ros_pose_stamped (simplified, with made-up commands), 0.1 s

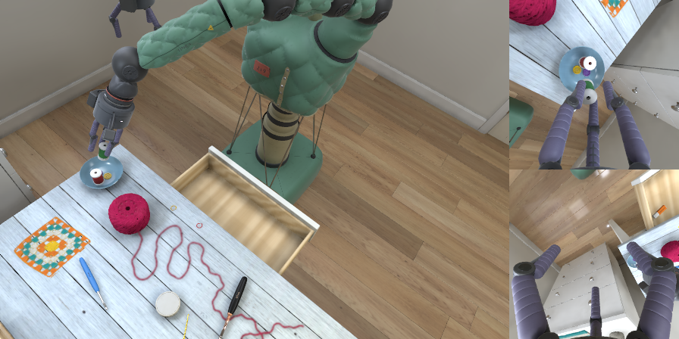R 532 -209 386, 0 0 -100, 0 100 0, 102. L 775 -118 217, 45 -12 -88, 84 -26 47, 32. Camera 1029 463 956, -52 -27 -81, -62 78 13
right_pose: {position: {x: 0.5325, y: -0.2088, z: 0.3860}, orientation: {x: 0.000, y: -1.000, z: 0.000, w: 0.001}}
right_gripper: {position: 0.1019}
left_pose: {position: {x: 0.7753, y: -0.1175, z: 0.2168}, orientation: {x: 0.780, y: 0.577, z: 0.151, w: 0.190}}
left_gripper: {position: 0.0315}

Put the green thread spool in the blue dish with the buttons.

right_pose: {position: {x: 0.5326, y: -0.2089, z: 0.3859}, orientation: {x: 0.000, y: -1.000, z: 0.000, w: 0.001}}
right_gripper: {position: 0.1020}
left_pose: {position: {x: 0.7755, y: -0.1175, z: 0.2133}, orientation: {x: 0.780, y: 0.577, z: 0.151, w: 0.190}}
left_gripper: {position: 0.0183}
